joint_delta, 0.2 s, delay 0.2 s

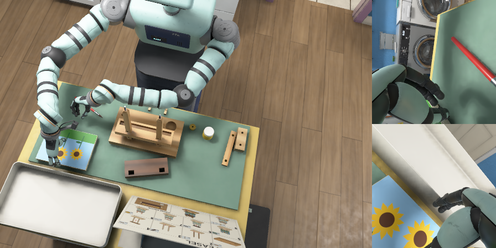R joints 78 53 -41 69 92 -99 57, 678 -286 79, -21 0 -98, 98 0 -21, 81, tips 13 -10 103, 20 88 105, 5 89 105. L joints 93 1 -60 67 76 -60 -16, 506 -273 64, 51 -15 -85, 26 96 -1, 12, tips 12 -27 105, 20 -51 105, 5 -52 105. Torso joints 159. Base. Camera 999 161 1312, -41 -1 -91, -21 97 9

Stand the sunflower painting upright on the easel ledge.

R472495497509475531494500t500500500i500500500m500500500 L480492495469492528459499t500500500i500500500m500500499 B500500500
